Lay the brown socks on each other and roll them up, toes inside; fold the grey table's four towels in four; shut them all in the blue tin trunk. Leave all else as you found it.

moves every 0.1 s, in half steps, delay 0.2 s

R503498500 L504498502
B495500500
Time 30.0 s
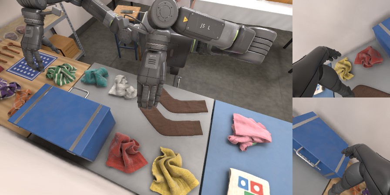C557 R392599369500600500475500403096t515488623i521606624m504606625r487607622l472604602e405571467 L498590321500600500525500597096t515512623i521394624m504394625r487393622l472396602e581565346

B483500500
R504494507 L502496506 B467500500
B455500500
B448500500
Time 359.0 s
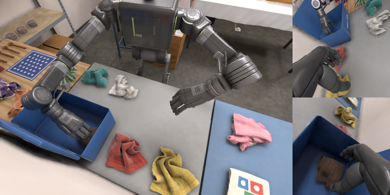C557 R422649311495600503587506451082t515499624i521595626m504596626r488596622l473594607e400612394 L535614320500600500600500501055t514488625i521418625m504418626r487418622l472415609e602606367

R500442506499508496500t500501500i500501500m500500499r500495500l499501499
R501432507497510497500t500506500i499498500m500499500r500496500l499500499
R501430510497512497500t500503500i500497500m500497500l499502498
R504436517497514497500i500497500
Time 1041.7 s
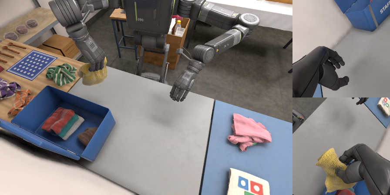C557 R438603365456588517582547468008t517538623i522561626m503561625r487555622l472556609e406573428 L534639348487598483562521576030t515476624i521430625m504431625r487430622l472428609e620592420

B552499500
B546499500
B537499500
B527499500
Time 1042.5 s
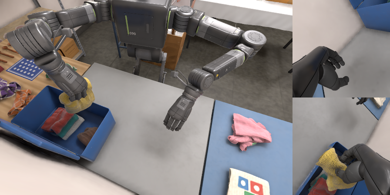C557 R429604332456588517582547468008t517538623i522561626m504561626r487555622l472556609e395573395 L525640315487598484562521576030t515476624i521430625m504431625r487430622l472428609e611592387

hold
hold
hold
hold
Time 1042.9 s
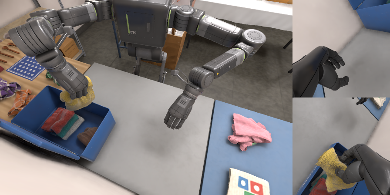C557 R429604333456588517582547468008t517538623i522561626m504561626r487555622l472556609e396573395 L525639316487598484562521576030t515476624i521430625m504431625r487430622l472428609e611592386

hold
L498496504
hold
R498500501
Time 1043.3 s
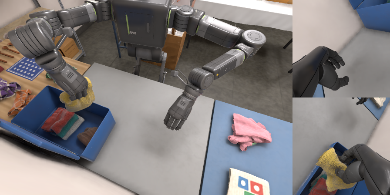C557 R429604333456588517582547468008t517538623i522561626m504561626r487555622l472556609e396573394 L525639316487598484562521576030t515476624i521430625m504431625r487430622l472428609e611592386

hold
hold
hold
hold
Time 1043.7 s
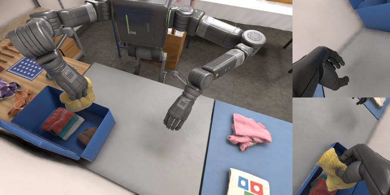C557 R429604333456588517582547468008t517538623i522561626m504561626r487555622l472556609e396573394 L525640315487598484562521576030t515476624i521430625m504431625r487430622l472428609e611592386

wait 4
R490498501
R482498497
R469498495
R457496493
R446496489
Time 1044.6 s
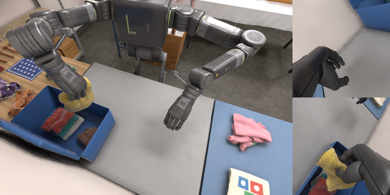C557 R427604332456588517582547468008t517538623i522561626m504561626r487555622l472556609e396573395 L525640315487598484562521576030t515476624i521430625m504431625r487430622l472428609e611592386

R441496487
R440498486
R439498487
R440498488
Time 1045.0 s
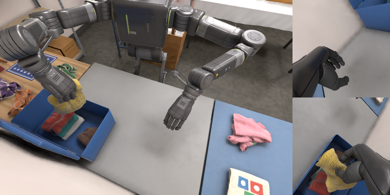C557 R418604330456588517582547468008t517538623i522561626m504561626r487555622l472556609e395573395 L525640315487598484562521576030t515476624i521430625m504431625r487430622l472428609e611592386

R440498488
R441502493
R442506497
R443510504
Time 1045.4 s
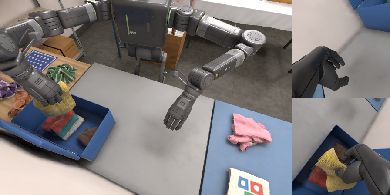C557 R405604326456588517582547468008t517538623i522561626m504561626r487555622l472556609e396573395 L525640315487598484562521576030t515476624i521430625m504431625r487430622l472428609e611592386

R443514507
R445518510
R447518512
R447518512
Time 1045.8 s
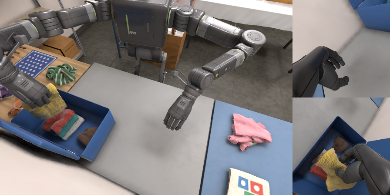C557 R393607326456588517582547468008t517538623i522561626m504561626r487555622l472556609e393574396 L525640315487598484562521576030t515476624i521430625m504431625r487430622l472428609e611592386

R451520511e488502508
R458524510
R465526509
R475532508
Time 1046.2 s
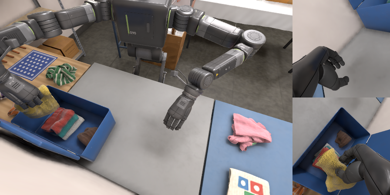C557 R382611328456588517582547468008t517538623i522561626m504561626r487555622l472556609e390575398 L525640315487598484562521576030t515476624i521430625m504431625r487430622l472428609e611592386

R484536506500500503500
R488540505
R491540505
R492540507501498502500
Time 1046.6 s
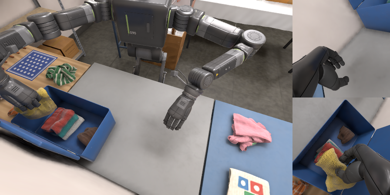C557 R378617329456588517582548468008t517538623i522561626m504561626r487555622l472556609e388578399 L525640316487598484562521576030t515476624i521430625m504431625r487430622l472428609e611592386

R492536507
R495522504
R497508503
hold
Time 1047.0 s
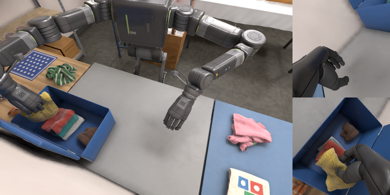C557 R376626329454587518581549469008t517538623i522561626m504561626r487555622l472556609e386583400 L525640315487598484562521576030t515476624i521430625m504431625r487430622l472428609e611592386

hold
hold
R497512503500502503500
R495528504
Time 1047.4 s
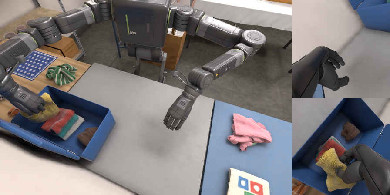C557 R376627329454587517581549469008t517538623i522561626m504561626r487555622l472556609e386584400 L525640316487598484562521576030t515476624i521430625m504431625r487430622l472428609e611592386

R497536503501500504500
R501532502502498506500
R506530500504500507500
R508528501503500510500
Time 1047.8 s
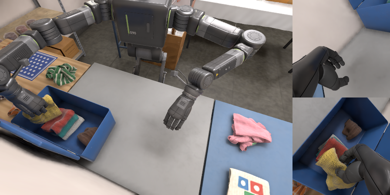C557 R375632329453586518580551468008t517538623i522561626m504561626r487555622l472556609e385586400 L525640316487598484562521576030t515476624i521430625m504431625r487430622l472428609e611592386

R511524498503500510500t501523490
R513524497502500509500
R515522495504500507500
R516520497504500507500
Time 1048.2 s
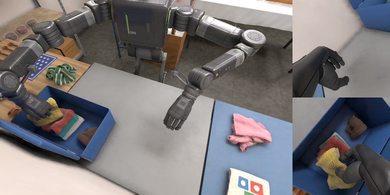C557 R376638329447583520577556470008t517538624i522561625m504561625r487555622l472556609e386589399 L525640315487598484562521576030t515476624i521430625m504431625r487430622l472428609e611592386

R519518494504500507500
R519518494501500507500
R520518493501500504500
R522516495501500504500
